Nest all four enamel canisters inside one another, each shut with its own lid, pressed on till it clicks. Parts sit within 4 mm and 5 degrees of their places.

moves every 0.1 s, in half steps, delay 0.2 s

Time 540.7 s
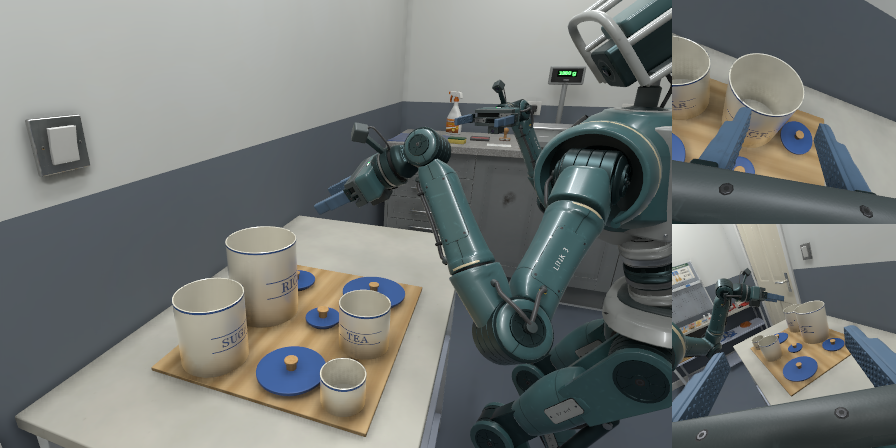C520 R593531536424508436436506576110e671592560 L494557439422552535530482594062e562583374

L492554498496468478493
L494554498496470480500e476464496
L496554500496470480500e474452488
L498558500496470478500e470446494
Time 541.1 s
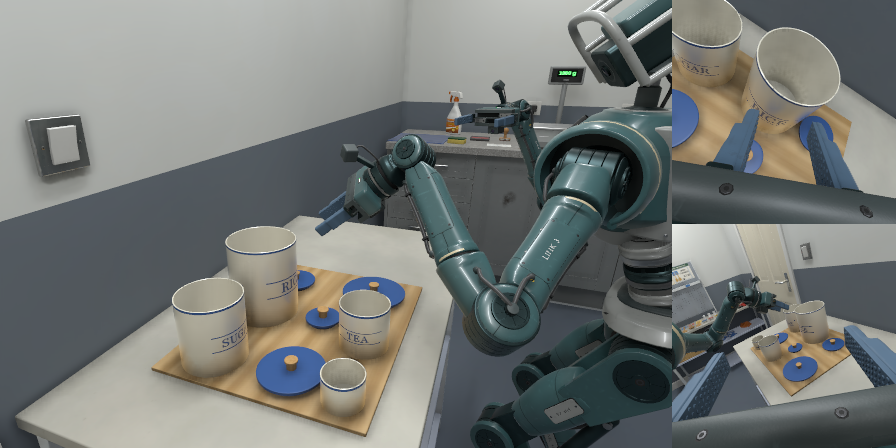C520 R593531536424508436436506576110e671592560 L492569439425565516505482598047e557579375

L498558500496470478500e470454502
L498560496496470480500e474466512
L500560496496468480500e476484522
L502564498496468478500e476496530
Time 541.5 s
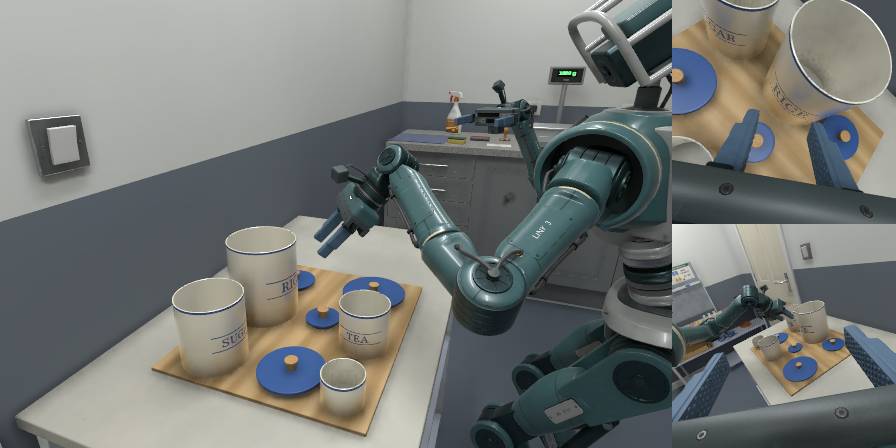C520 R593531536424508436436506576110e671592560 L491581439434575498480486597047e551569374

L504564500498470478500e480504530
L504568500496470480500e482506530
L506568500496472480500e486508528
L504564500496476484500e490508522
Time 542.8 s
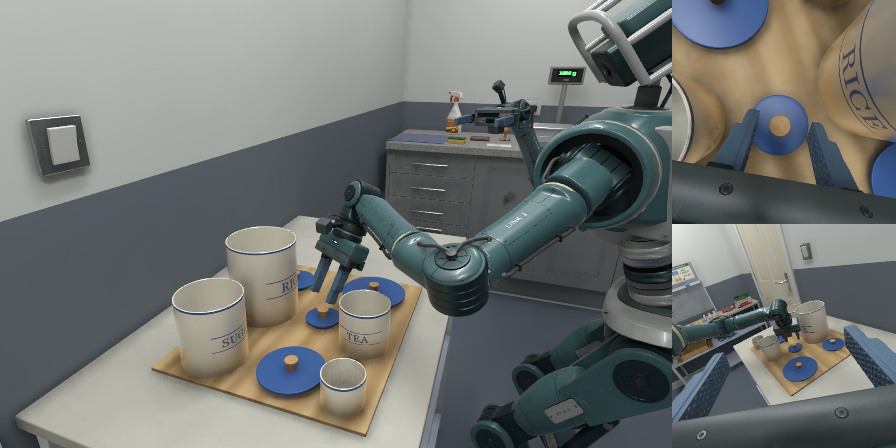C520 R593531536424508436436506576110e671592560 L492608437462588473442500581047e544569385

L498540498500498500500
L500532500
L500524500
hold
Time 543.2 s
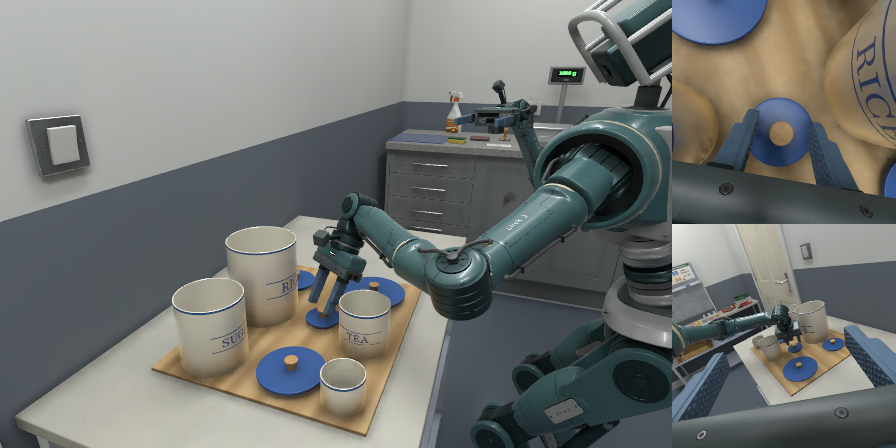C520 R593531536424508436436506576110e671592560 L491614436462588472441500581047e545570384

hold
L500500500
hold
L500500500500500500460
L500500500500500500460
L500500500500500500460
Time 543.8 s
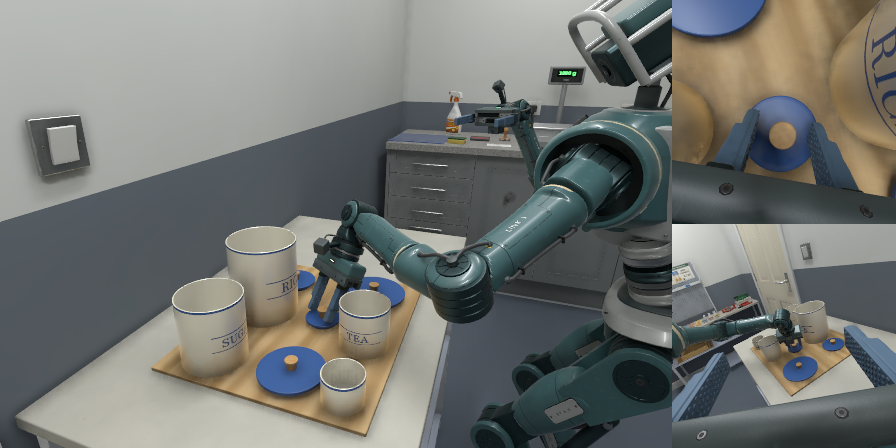C520 R593531536424508436436506576110e671592560 L491618436462588472441500581047e545571384

L500500500500500500461
hold
hold
L500496500
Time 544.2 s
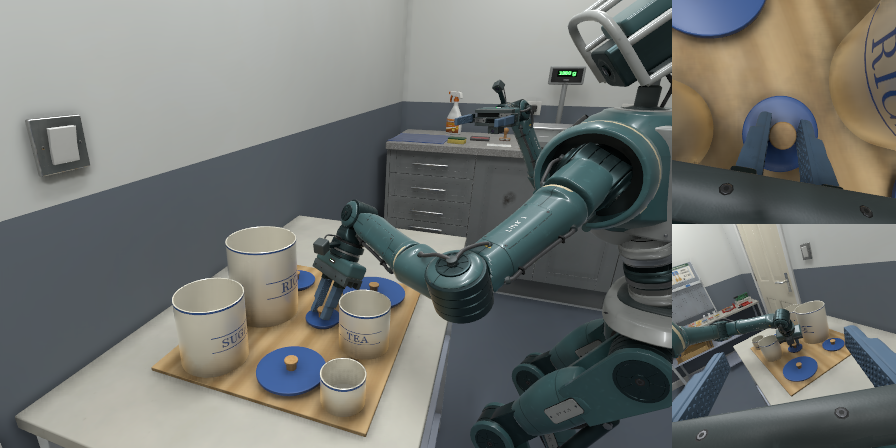C520 R593531536424508436436506576110e671592560 L491618436462588472441500581023e545571384

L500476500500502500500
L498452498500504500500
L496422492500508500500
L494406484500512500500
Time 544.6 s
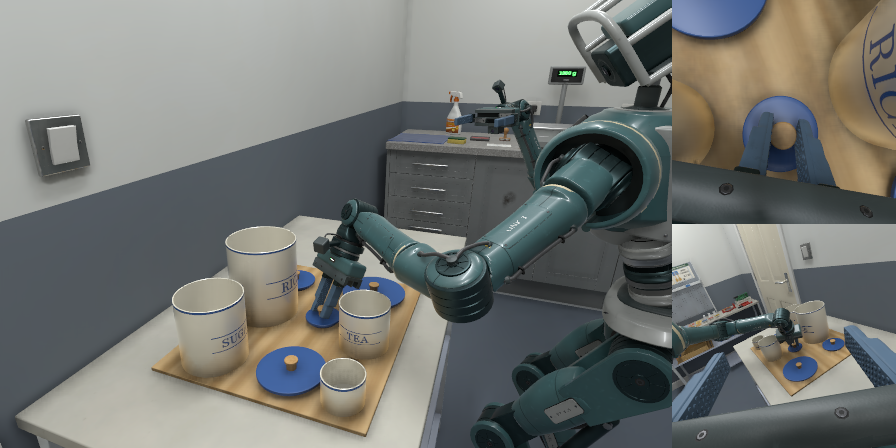C520 R593531536424508436436506576110e671592560 L491616436462588472441500581022e545571384

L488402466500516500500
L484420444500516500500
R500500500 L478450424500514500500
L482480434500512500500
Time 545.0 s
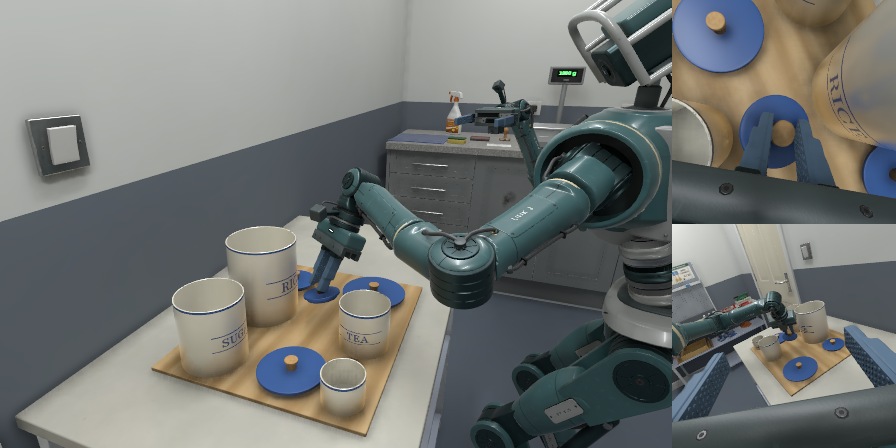C520 R593531536424508436436506576110e671592560 L490598432460588476448500586010e544561379

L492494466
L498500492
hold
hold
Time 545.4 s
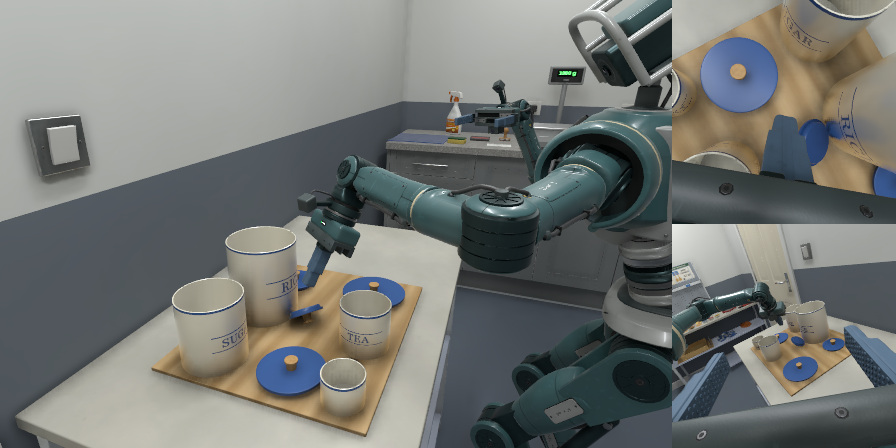C520 R593531536424508435436506576110e671592560 L487590420458588479456500590000e549543368

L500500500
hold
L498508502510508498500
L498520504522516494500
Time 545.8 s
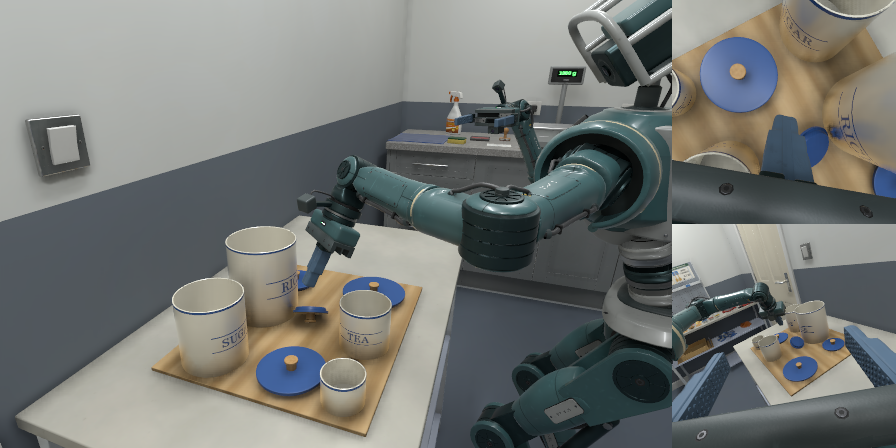C520 R593531536424508436436506576110e671592560 L486591420458588479455500590000e549543368

L500522504528518492500
L500520506530518492510
L498518506532520494508
L498516506532520494511
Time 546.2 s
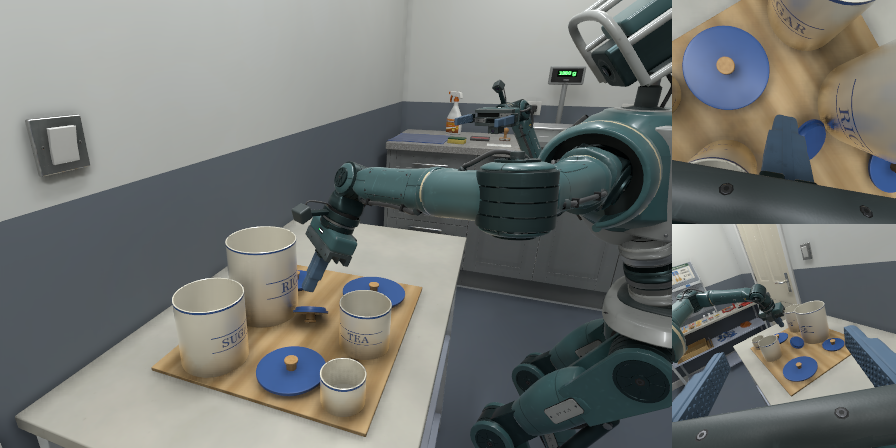C520 R593531536424508436436506576110e671592560 L486594421459591494464490593000e553530365

L498514506532520494500
L498514506532520494509
L498512506530520494500
L500512508530520494506
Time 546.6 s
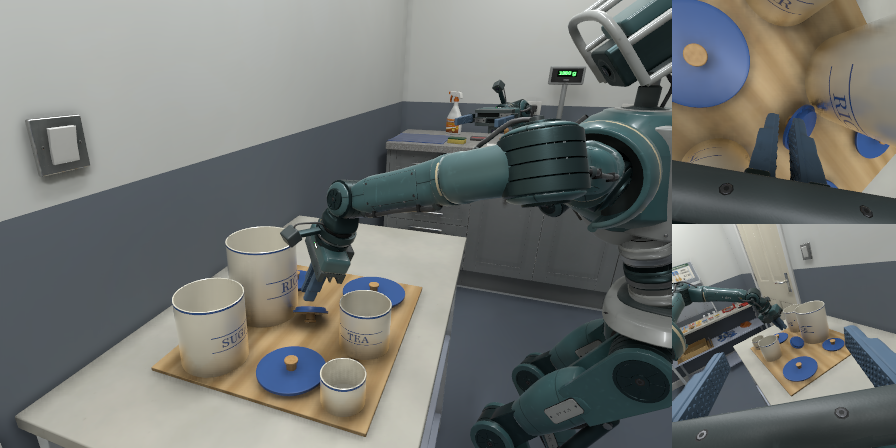C520 R593531536424508436436506576110e671592560 L486598422465591521476470592012e557522363

L500512508530520494500
L500512508530522494505
L502512508530522494500
L502512508530522494504
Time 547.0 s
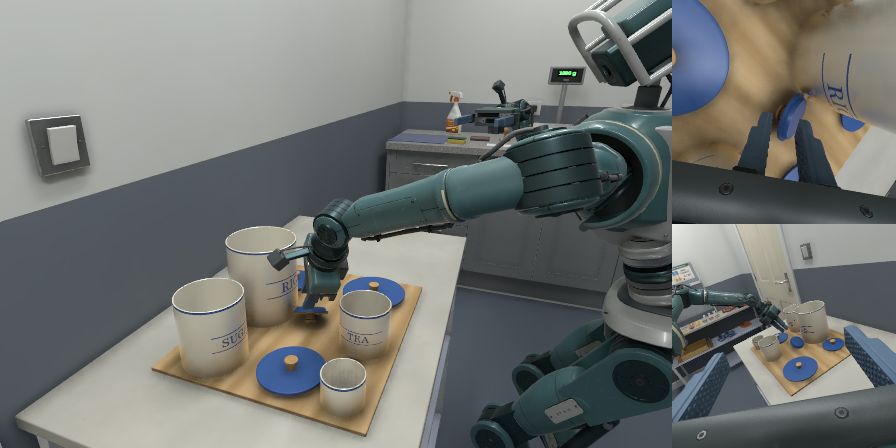C520 R593531536424508436436506576110e671592560 L485600423473585545488451586023e559525361

L502512508530520494500
L502512508530520494500
L502512510530520494500
L502514510530520494500
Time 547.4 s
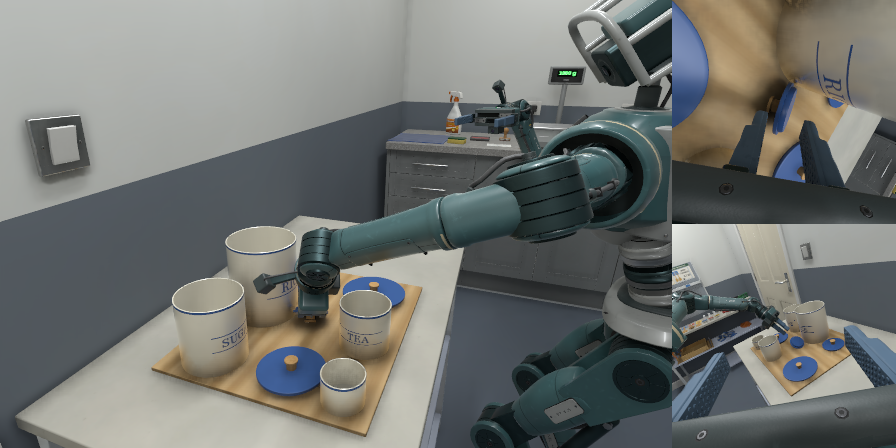C520 R593531536424508436436506576110e671592560 L486603424485574565498434575032e557532361

L502518512524516496500
L500520512516510498500
L502514508
L502506504502502500500
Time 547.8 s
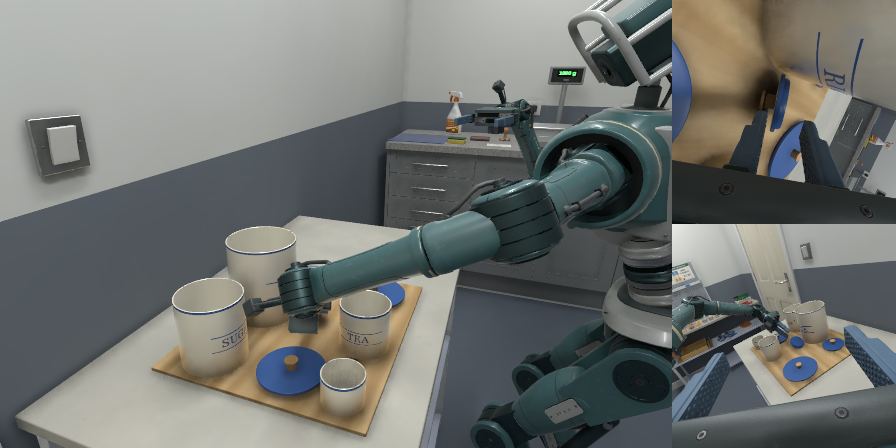C520 R593531536424508436436506576110e671592560 L486607426498559580504420559032e552540365

hold
hold
L500510508498500498500
L502518518496498498500
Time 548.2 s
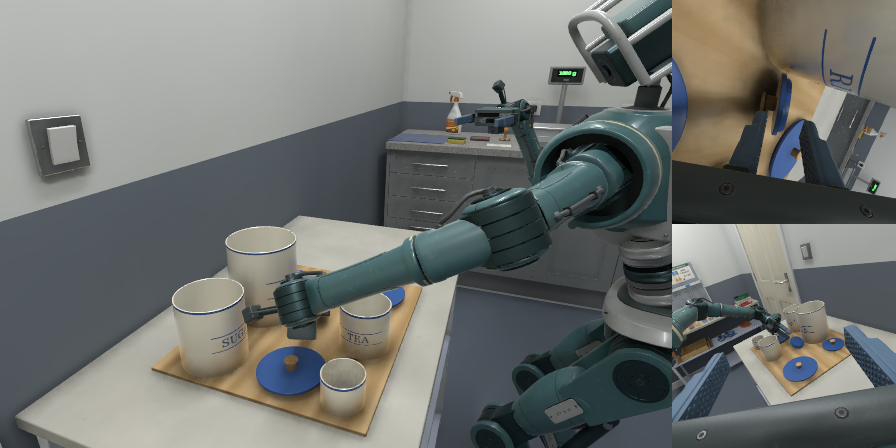C520 R593531536424508436436506576110e671592560 L486608427500557582505418557032e551542366

L500518522496498498500
L500516520
L500514518
L502512514
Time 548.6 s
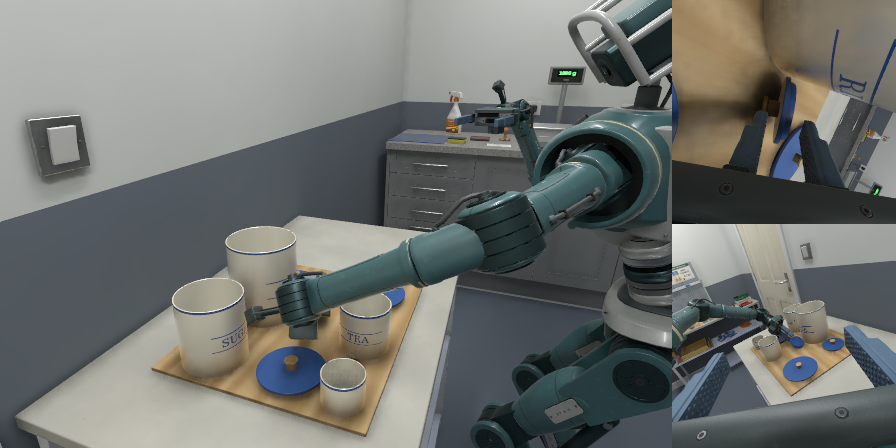C520 R593531536424508436436506576110e671592560 L486612431500558581504419558032e550544367

hold
L500502502
hold
hold
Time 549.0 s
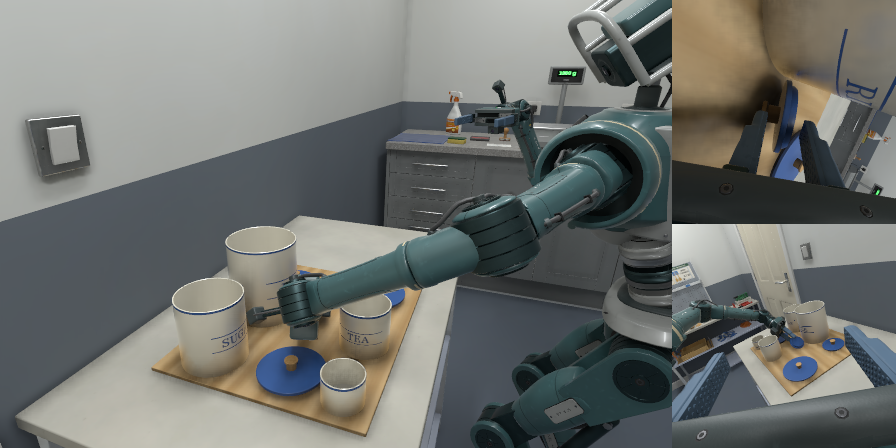C520 R593531536424508436436506576110e671592560 L486614433500559581504419558032e549545368

L500500500500500500468
hold
hold
hold
hold
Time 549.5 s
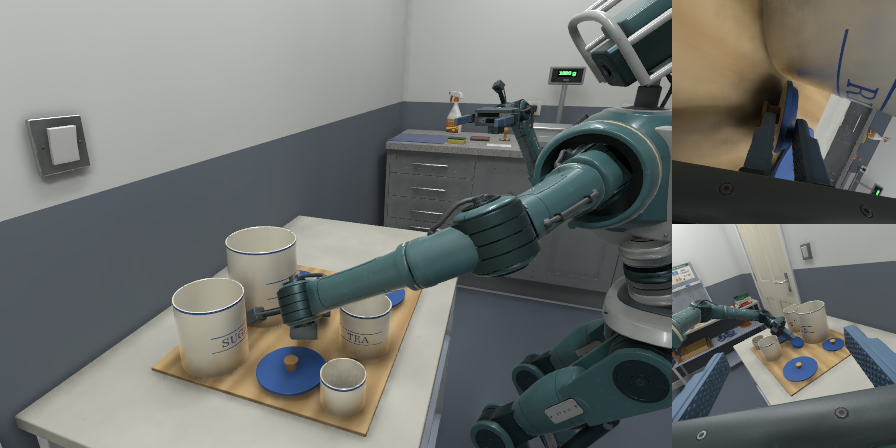C520 R593531536424508436436506576110e671592560 L486614433500559581504419558013e549545369

hold
L500496500
L502484500498500500500
L504472498496502502500
L504474496488508508500
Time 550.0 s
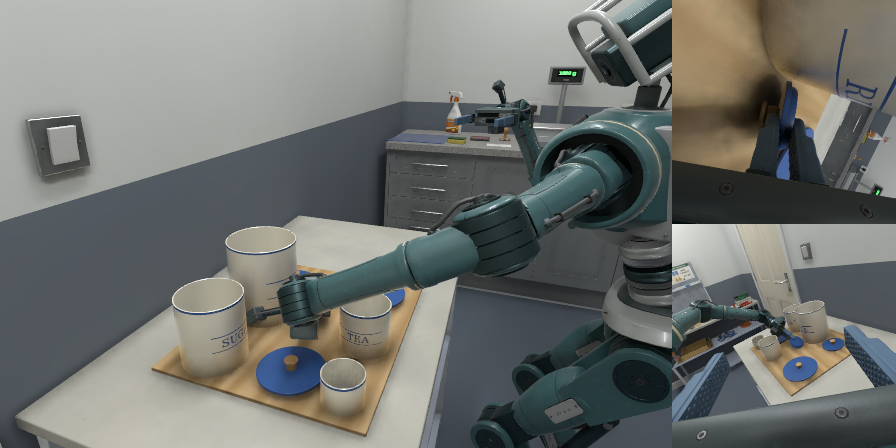C520 R593531536424508436436506576110e671592560 L487613433500559581504419559011e549545368

L504480496480514516500
L502484498476516520500
L504486498474516520500
L502486498474516518500
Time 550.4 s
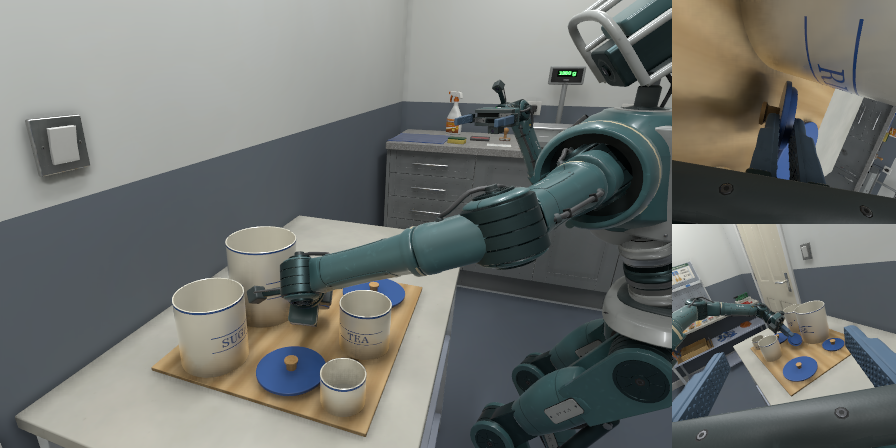C520 R593531536424508436436506576110e671592560 L487608432500567574514427566011e550542366

L502488496474516520500
L504490498474518520500
L504488500474518520500
L504490500474516518500
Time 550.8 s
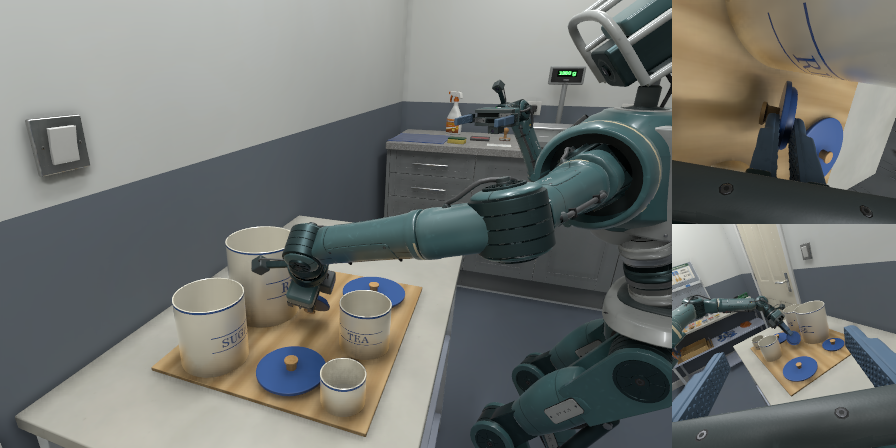C520 R593531536424508436436506576110e671592560 L488605432498580560531444576011e552539365

L504492500474516518500
L504492502474516520500
L504494504474516520500
L504496506476516518500
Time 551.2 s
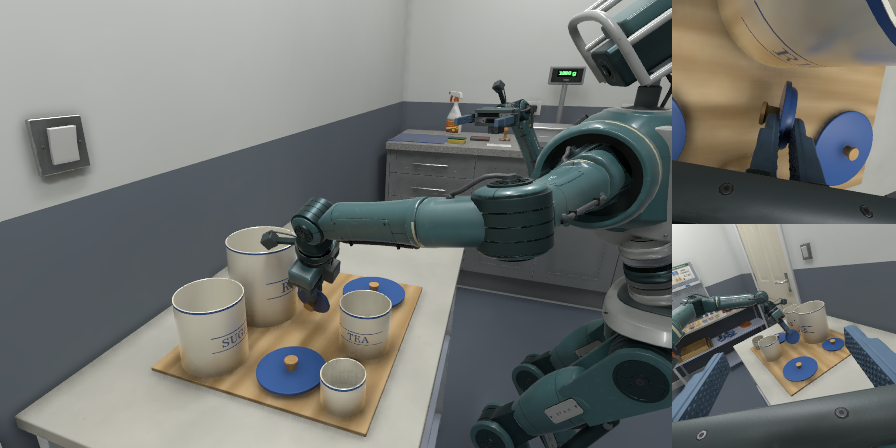C520 R593531536424508436436506576110e671592560 L489603432493590544547465581011e552539365

L504498506474518518500
L504498506474518520500
L504498506474516520500
L504500506474516520500
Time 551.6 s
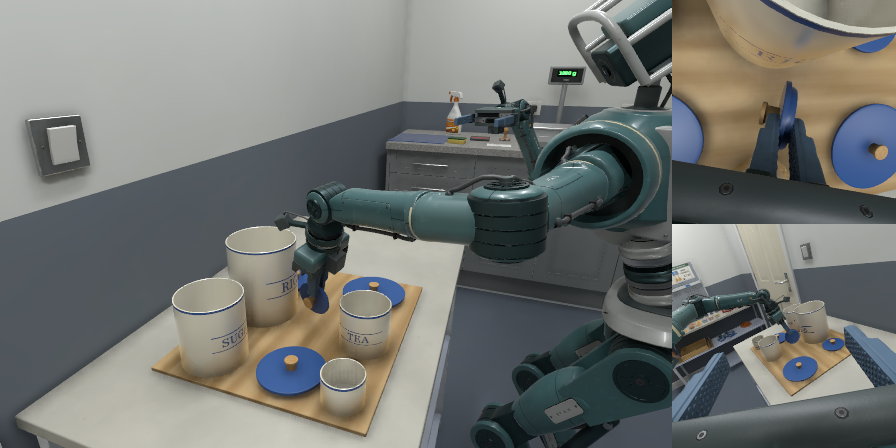C520 R593531536424508436436506576110e671592560 L489602433485595527560487579011e551540366

L502500508474516520500
L502502508476516518500
L504502508476516518500
L504502506474516520500
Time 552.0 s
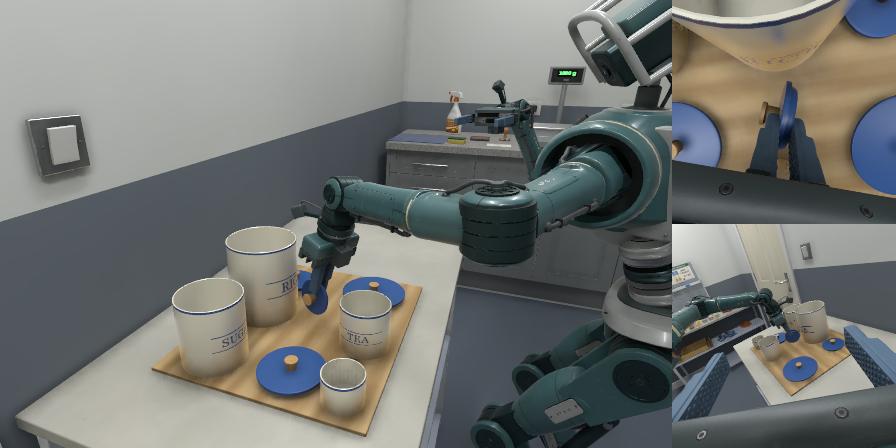C520 R593531536424508436436506576110e671592560 L490602435473596511569511571011e549542368

L502502508474516520500
L502504508474516520500
L504504510474516518500
L504504508474516518500
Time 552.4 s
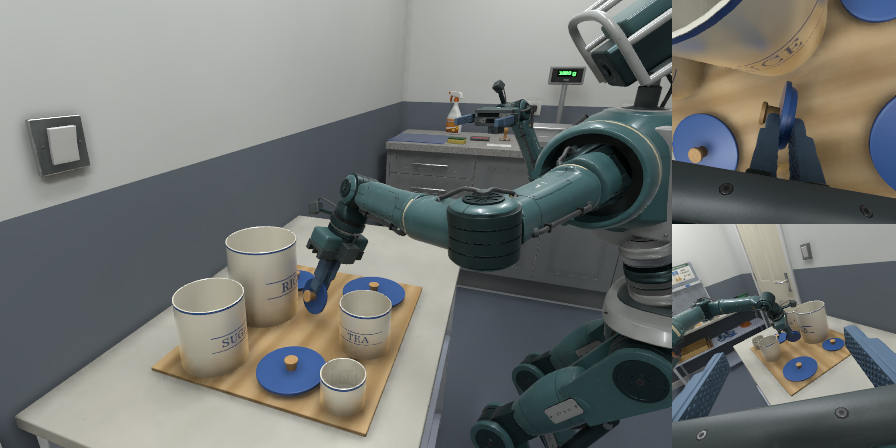C520 R593531536424508436436506576110e671592560 L490602437461592497574534558011e546545371

L502506508474516518500
L504508510474518520500
L504508512476516520500e488512520
L506510514478514518500e488514522
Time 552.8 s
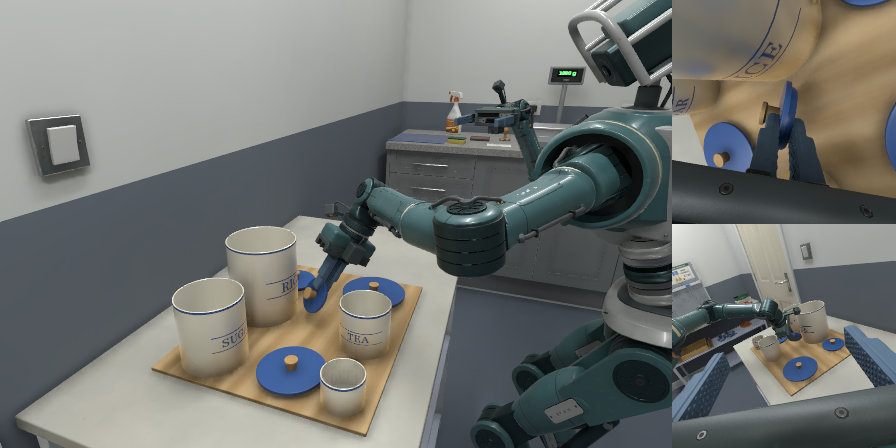C520 R593531536424508436436506576110e671592560 L491603438448584485574553541011e544549376

L506512514482512514500
L510522516490508506500
L510526516496502502500
L506518510
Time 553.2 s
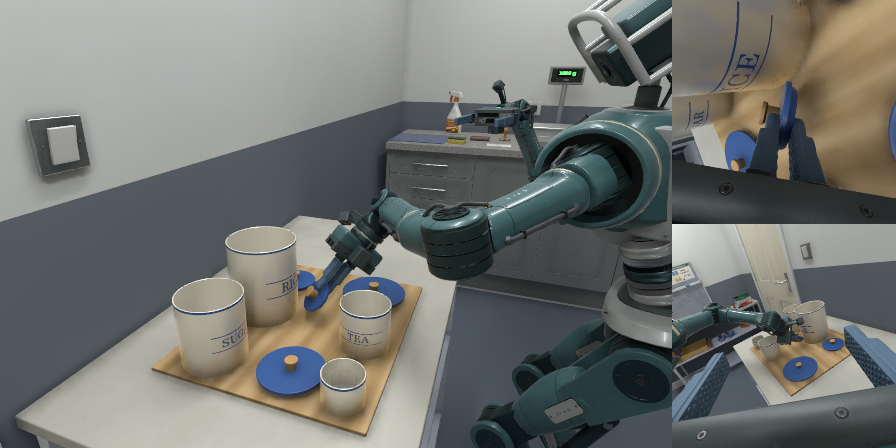C520 R593531536424508436436506576110e671592560 L492606442437575479571567524011e541553380

hold
hold
L500500500
L500502500
L500508500
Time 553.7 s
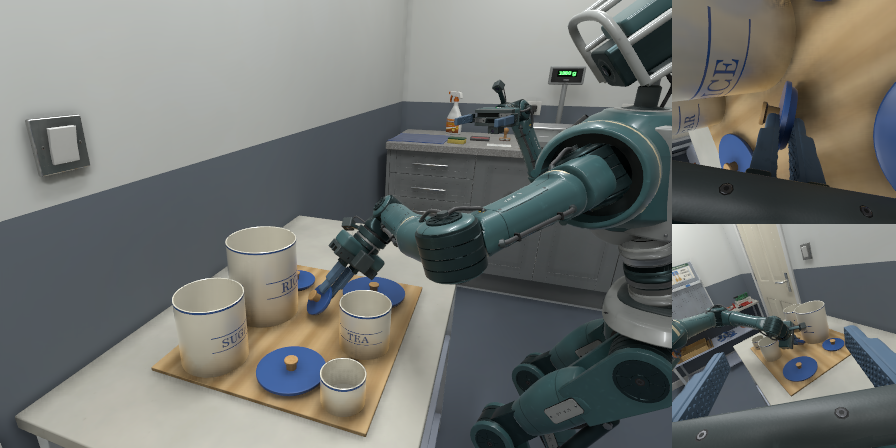C520 R593531536424508436436506576110e671592560 L493609443437574478570567524011e540555383

L500514500
L500514500
L502512500
L502508500
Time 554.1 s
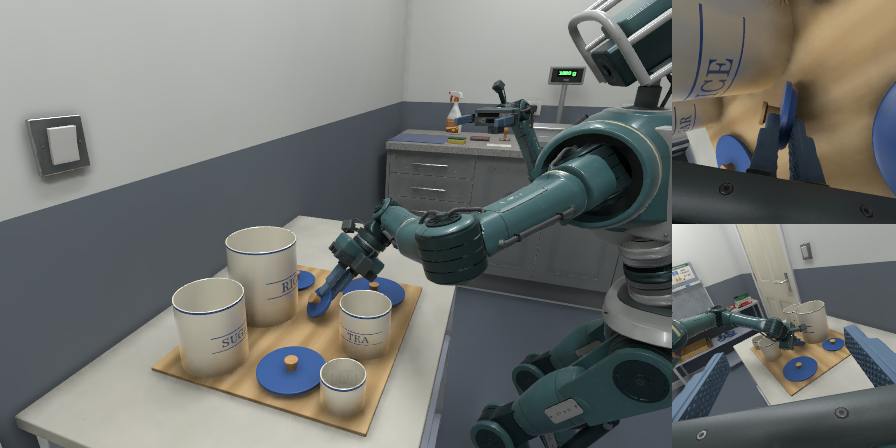C520 R593531536424508436436506576110e671592560 L493611443437574478570567524011e540556383

L500504500500500500540
L500502500500500500540
L500502500500500500540
L500500500500500500540
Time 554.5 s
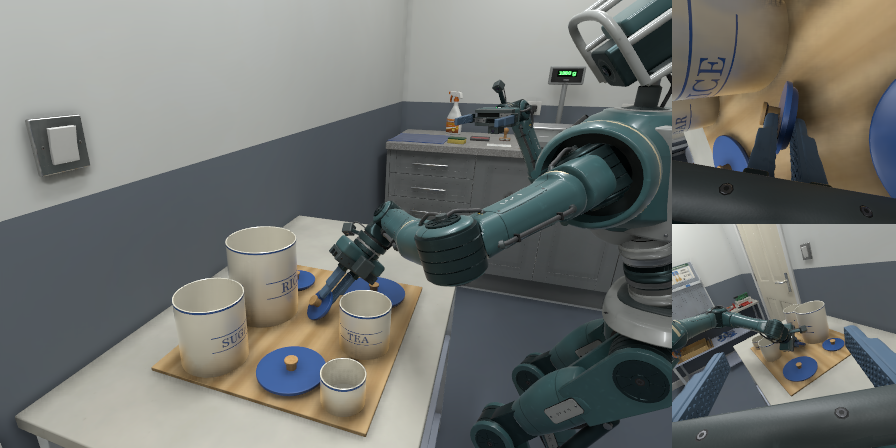C520 R593531536424508436436506576110e671592560 L494612443436574478570567524018e540556383

L500500500500500500540
L498500500500500500538
hold
hold
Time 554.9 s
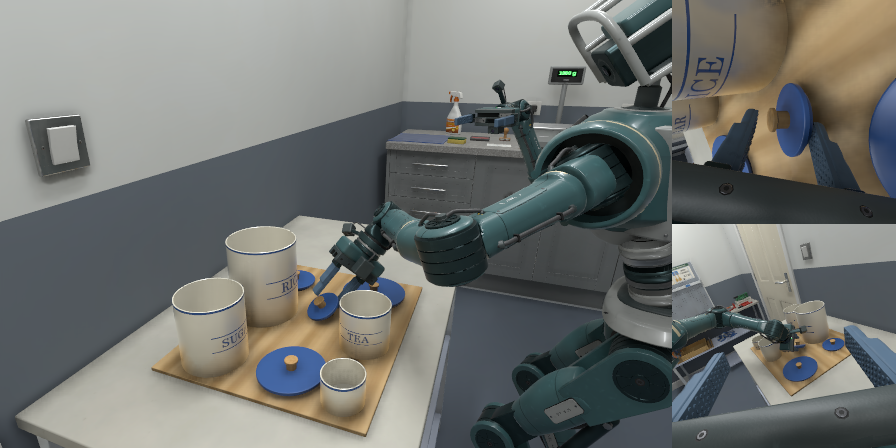C520 R593531536424508436436506576110e671592560 L494612443436574478570567524054e540557383

hold
hold
hold
hold
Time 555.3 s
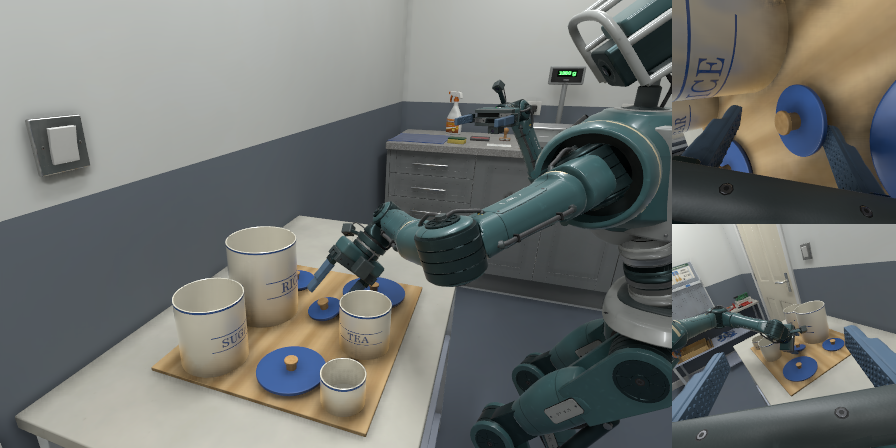C520 R593531536424508436436506576110e671592560 L493612443436574478570567524078e540557383

L506500502
L512498504
L514492504
L512484502502498500500
L508484502508490500500
L506488502516480500497
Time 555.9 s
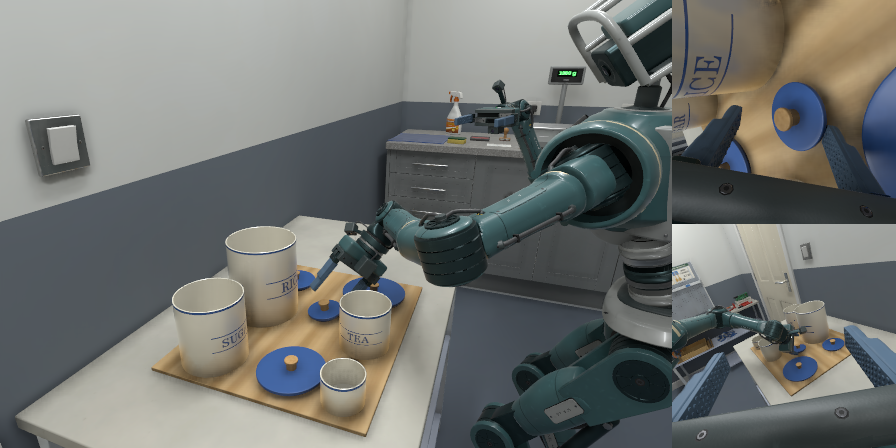C520 R593531536424508436436506576110e671592560 L495612444436574478570567524078e540557383

L504492502520472500500
L502492500522470500495
L500494498522470500500
L498496496522470500495
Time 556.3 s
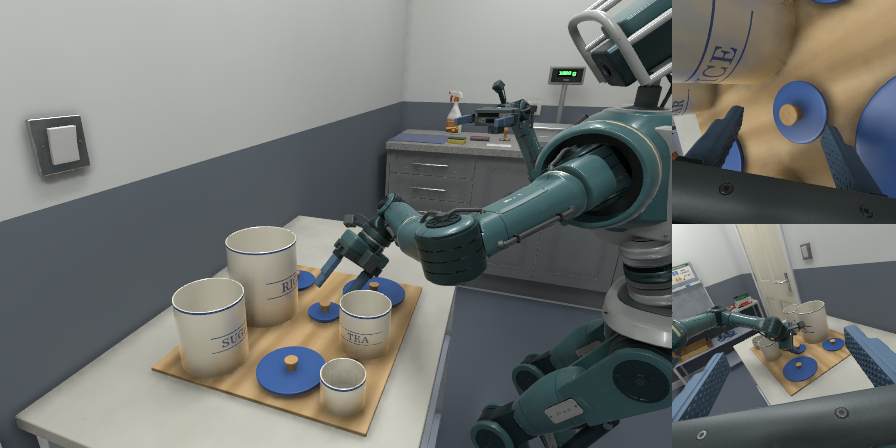C520 R593531536424508436436506576110e671592560 L497609444439576478566564539075e540556383

L496500498522470502500
L494500498522470502495
L496500500522470500500
L496500498522472500495
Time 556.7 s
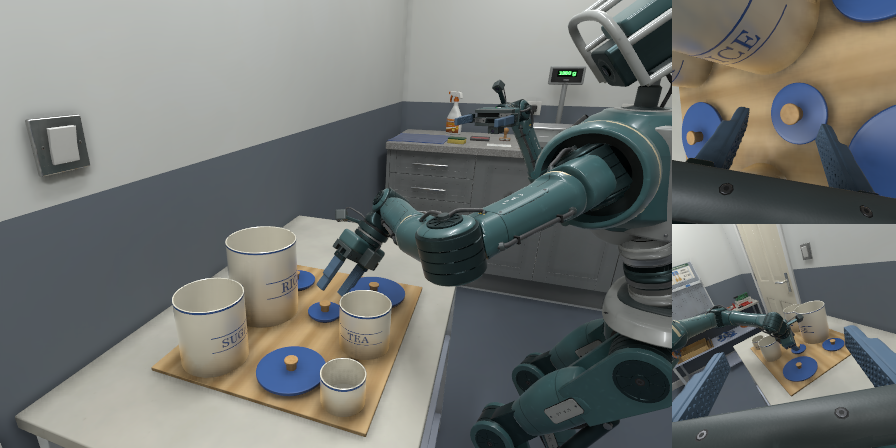C520 R593531536424508436436506576110e671592560 L496608444443579478554556562065e540556383

L496502498522472500500
L494502498522470502495
L496502500522470502500
L496502500522470500496
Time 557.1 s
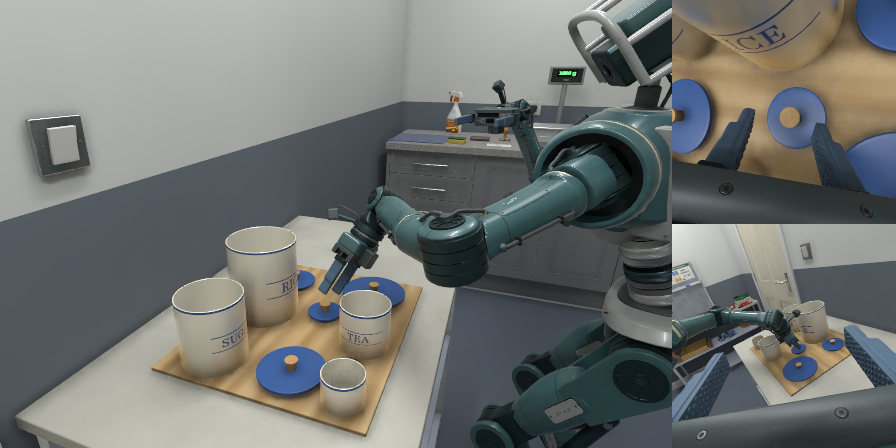C520 R593531536424508436436506576110e671592560 L495608444447582480538545581055e541556382

L496502498522470500500
L494502498522470502500
L494502500522472502500
L496504500522472500500
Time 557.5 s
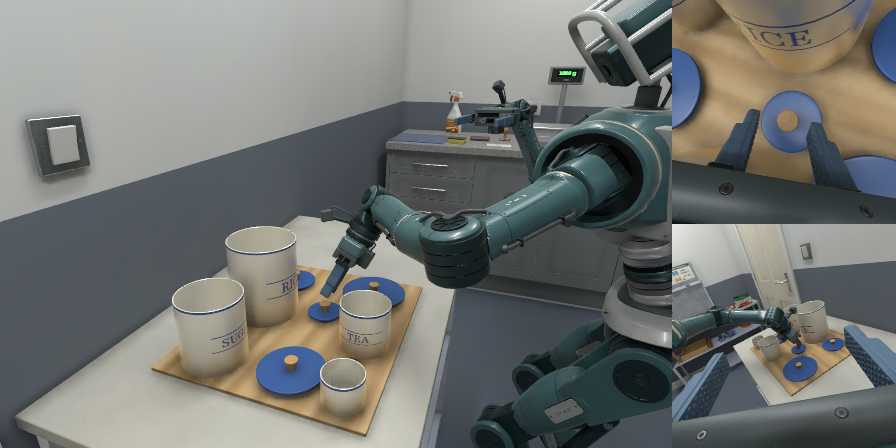C520 R593531536424508436436506576110e671592560 L495609443450585482518531593046e541556381

L494504498522470500500
L494502498524470500500
L494502500522470500500
L494502500520472502500
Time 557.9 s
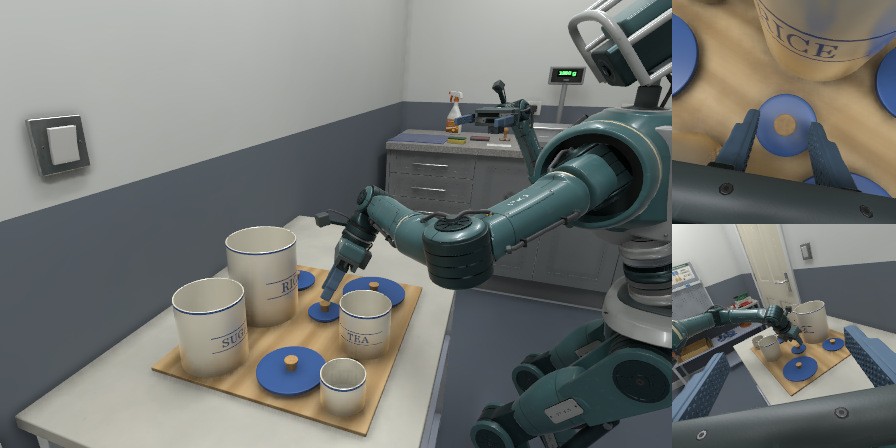C520 R593531536424508436436506576110e671592560 L493609443453587486497515599046e542556380

L496504500512484500500
L498500498506494500500
hold
L500500500
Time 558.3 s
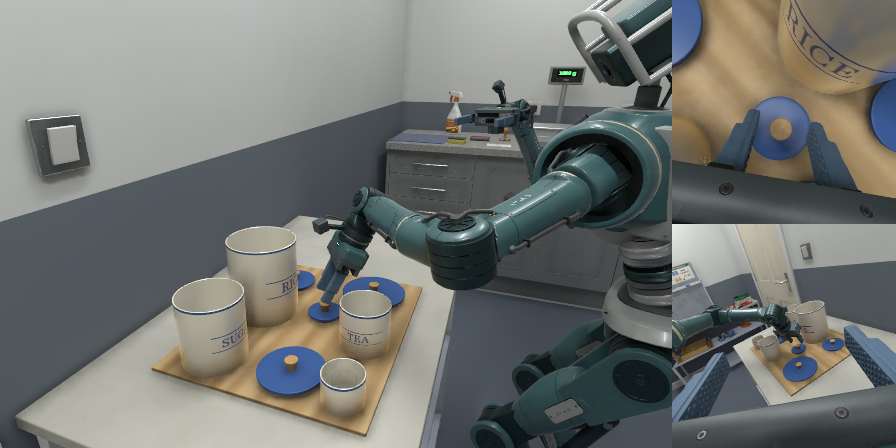C520 R593531536424508436436506576110e671592560 L492610443454588490479501598046e543555379

hold
hold
L498518500
L496536500
L498540500498502500500
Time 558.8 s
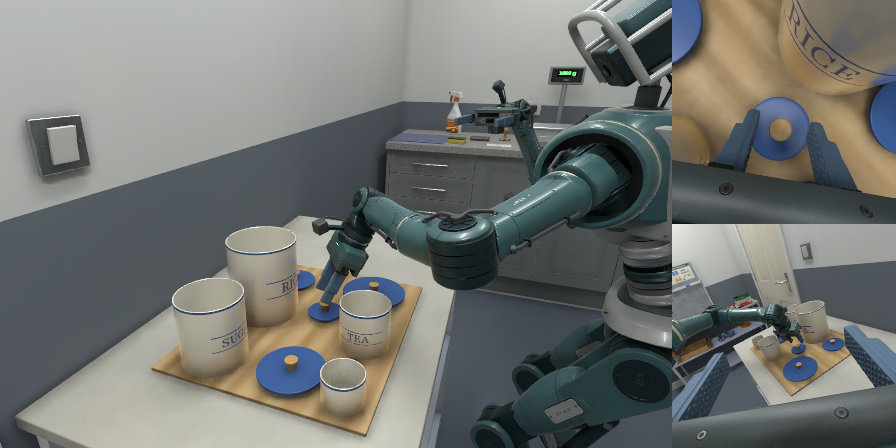C520 R593531536424508436436506576110e671592560 L492610443454588490478500598046e543555378

L500530500
L502516500
L500506500
hold
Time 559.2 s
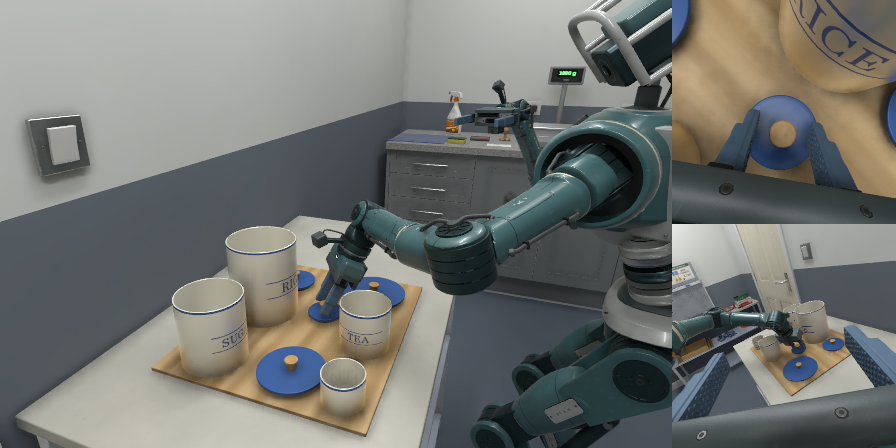C520 R593531536424508436436506576110e671592560 L492618443454588490479501598046e543558379

hold
L500498500500500500460
L500498500500500500460
L500500500502500500460
L500500500502500500467
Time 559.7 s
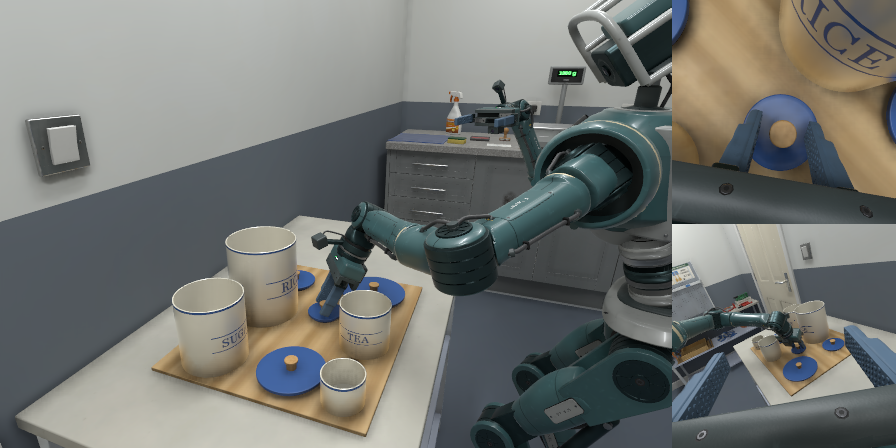C520 R593531536424508436436506576110e671592560 L492618443454588490479501598038e543558379

hold
L500500500
L500496500
L500480500
L500458500
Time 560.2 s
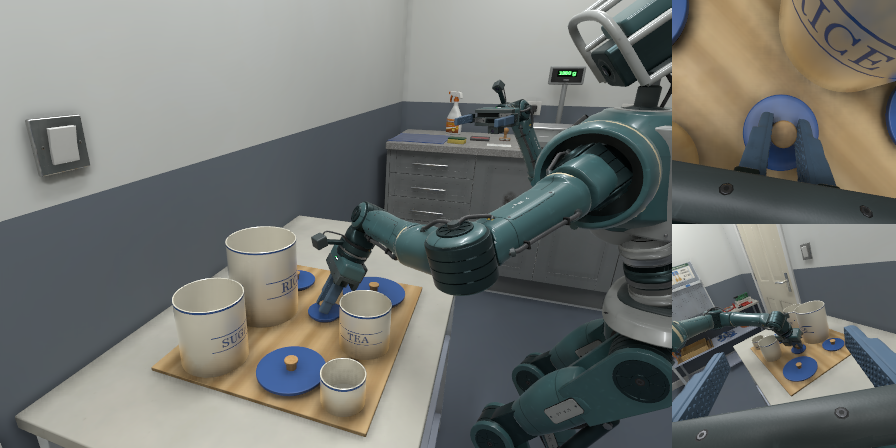C520 R593531536424508436436506576110e671592560 L492618443454588490479500598022e543557379

L500432494
L500414488498500500500
L502408474
L504412460
